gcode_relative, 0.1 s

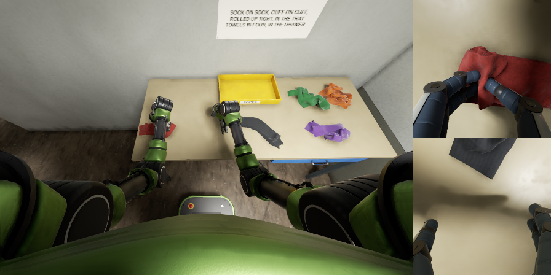R 604 -73 877, 0 0 -100, -86 -51 0, 126, tips 0 -75 145, 12 74 147, -12 74 147. L 577 264 854, -1 -8 -100, 4 100 -8, 6, tips 0 12 145, 12 -11 146, -12 -11 146. Base. Head 0 63. Camera 97 0 1674, 45 0 -89, 0 -100 0

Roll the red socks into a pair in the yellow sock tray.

T2 G91 G1 X0.0 Y0.0 Z0.0 A0.0 B0.0 C0.0 S4.9
T2 M100 (middle) 0.0 1.4 0.1
